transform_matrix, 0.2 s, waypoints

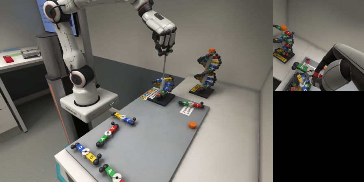R 506 203 1203, -1 20 -98, 100 0 -1, 5, tips 22 46 176, 23 80 178, 9 65 89, -14 61 79, -31 59 72. Base. Camera 819 -453 1373, -52 70 -48, 80 59 -1
matrix: 0.001 1.000 -0.008 0.506 0.979 0.001 0.204 0.203 0.204 -0.008 -0.979 1.203; gripper: 0.005; thumb: 0.022 0.046 0.176; index: 0.023 0.080 0.178; middle: 0.009 0.065 0.089; ring: -0.014 0.061 0.079; little: -0.031 0.059 0.072
base: 0.000 0.000 0.000

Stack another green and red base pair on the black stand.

matrix: 0.002 1.000 -0.011 0.505 0.979 0.000 0.202 0.203 0.202 -0.011 -0.979 1.177; gripper: 0.000; thumb: 0.025 0.062 0.171; index: 0.026 0.064 0.172; ring: -0.015 0.061 0.079
